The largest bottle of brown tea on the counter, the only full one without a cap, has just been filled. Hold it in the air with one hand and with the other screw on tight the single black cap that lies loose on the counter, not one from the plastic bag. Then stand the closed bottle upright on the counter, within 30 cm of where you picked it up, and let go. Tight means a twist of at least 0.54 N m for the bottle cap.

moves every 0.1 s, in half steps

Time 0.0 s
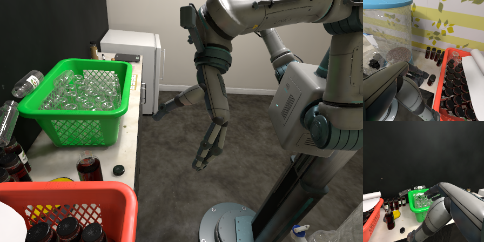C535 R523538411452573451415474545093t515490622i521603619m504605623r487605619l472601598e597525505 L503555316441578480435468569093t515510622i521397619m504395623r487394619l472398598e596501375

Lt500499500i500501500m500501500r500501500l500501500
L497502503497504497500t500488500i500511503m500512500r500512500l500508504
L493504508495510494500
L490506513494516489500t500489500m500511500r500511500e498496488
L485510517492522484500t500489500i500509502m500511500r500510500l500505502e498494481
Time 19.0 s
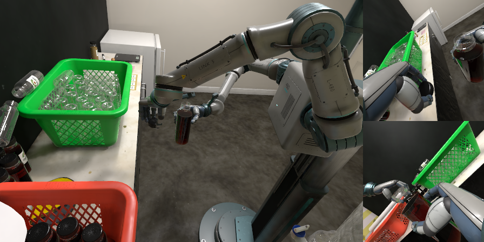C535 R515618422468500405405500532056t515511623i520582623m504582623r487581619l472577607e598581520 L489605400499600500549500413033t516477622i521429623m503429624r488438619l473436608e566512357

L574444550500522500500e554462510
L576448552502522499500
L575450555500524497500
L574458559499526498500
L572466560500526500500
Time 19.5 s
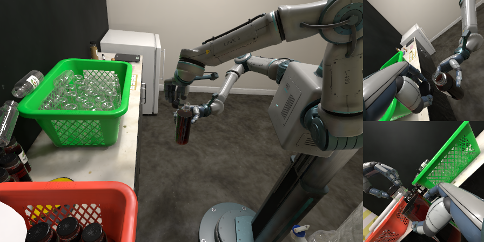C535 R515618422468500405405500532056t515511623i520582623m503582623r487581619l472577607e598581520 L510592415499600499527500404033t516477622i521429623m503429624r488438619l473436608e580503359

L560476549502524499500
L543486534500518497500e515496509
L522494521500510497500t502460481e508498509
hold
Rt501543483l500499500
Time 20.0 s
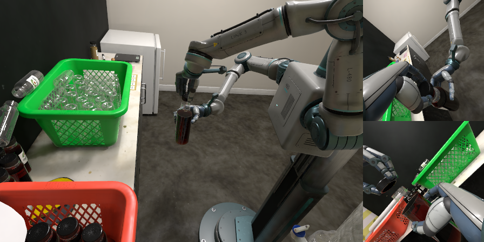C535 R515618422468500405405500532056t515511623i520582623m503582623r487581619l472577607e599581520 L517590422500600500516500401033t514477622i521429623m503429624r488438619l473436608e584501361

Lm502522491
hold
L500504500499500498500
L496508501497500497500
L493510501497500497500
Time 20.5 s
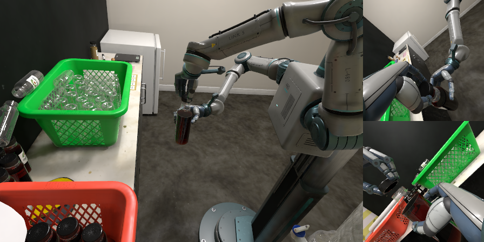C535 R515618422468500405405500532056t515511623i520582623m503582624r487582619l471578607e599581520 L517591422502600499517498401033t514477622i521429623m503429624r488438619l473436608e583502362

L494510502497500497500
L496510501496500495500
L496508501496500495500
L496510501497500490500
L496510501493500482500
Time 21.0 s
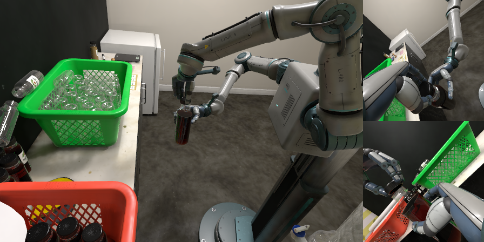C535 R515618422468500405405500532056t514511623i520582623m503582624r487582619l471578607e598581520 L515593422508600496516495401033t514477622i521429623m503429624r488438619l473436608e579504364

L496508501495500484500
L498506501497500490500
L504502499
L507500497
L509498498
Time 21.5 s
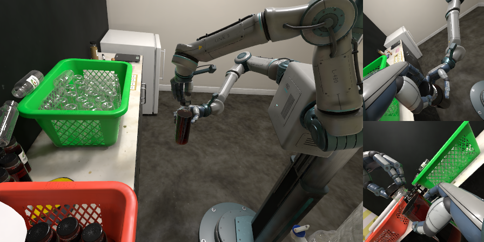C535 R515618422468500405405500532056t514511623i520582623m503582624r487582619l471578607e598581520 L516595422516598493516490402033t514477622i521429623m503429624r488438619l473436608e576506366

L509498498
L507502497502500509500t504460482m502523491
L507504497505500519500
L510504497509500526500e529482482
L510504497509500526500e525484477
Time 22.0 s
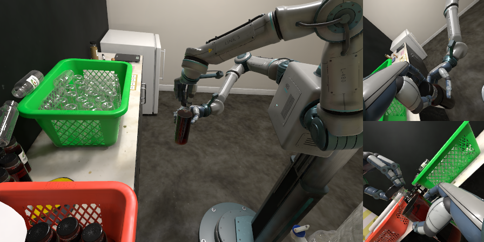C535 R515618422468500405405500532056t513511623i520582623m503582624r487582619l471578607e599581520 L517596422501600497517497401033t514477622i521429623m503429624r487438619l473436608e580503363

L504506499507500518500e510492481
L496508501504500505500
L493508501502500496500
L496508501501500492500
L498504501
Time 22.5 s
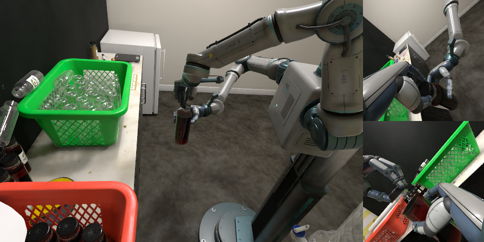C535 R515618422468500405405500532056t514512623i520582623m503582624r487582619l471578607e598581520 L517598422500600500517500401033t514477622i521429623m503429624r488438619l473436608e580503361

Lt505460482m502523490
hold
hold
L502502499500536500500
L502502499499572498500
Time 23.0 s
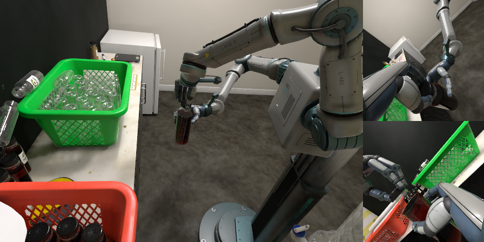C535 R516618423468500405405500532056t514512623i520582623m503582624r487582619l471578607e599581520 L517598422499600500498500400033t515478622i522429623m505429624r488438619l473436608e577504360

L499502496499590498500e431544494
L499502496499598498500
L500502497499602498500
L500502497500602500500e440562528
L500502497500602500500
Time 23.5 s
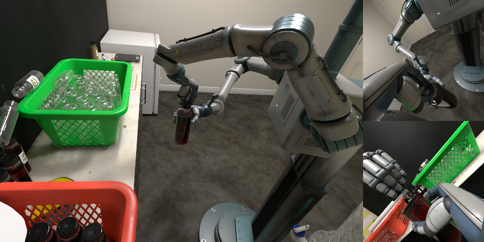C535 R515618422468500405405500532056t514512623i520582623m503582624r487582619l471578607e598581520 L516598421500600501423500436033t516478622i522429623m505429624r488438619l473436608e559519361

Rt504543483i501473496m501480495r501492500l500497501 L500502497497602500500
L499502498497602500500
L499502498497604500500e486546563
L499502498497604503500
L500502500497604503500
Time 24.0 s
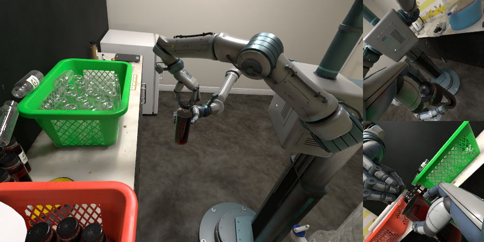C535 R515618422468500405405500532056t514512623i521582623m503582624r487582620l471578607e598581520 L516598421500600501407500537033t516478622i522429623m505430624r488438619l473436608e553532375

L498502501497602503500
L498502501498602501500
L498502501498604501500
L498502501498604501500
L498502501498602501500t505459482
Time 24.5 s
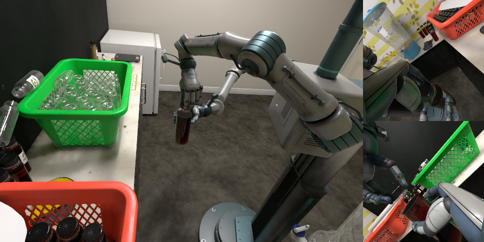C535 R515618422468500405405500532056t515512623i521582623m503582624r487582620l471578607e598581520 L515598421501600500479500598033t516478622i522430623m505430623r488438619l473436608e554531377

L500502503500602503500e472510437
L500502503501604502500
L501502502501600502500
L503504503500590503500
L505504503500580500500e459588430
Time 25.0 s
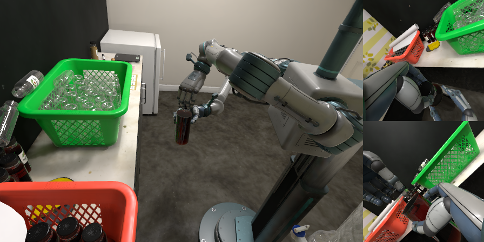C535 R515618422468500405405501532056t515512623i521582623m503582624r487582620l471577607e598581520 L515598422500600500559500580033t517478622i521430623m505430623r488438619l473436608e545538358

L503504500500550500500e468584451
Re498494501 L499504498501518502500
L501504502t501458481
hold
Rm502480495l501497500 L503498500500500500500
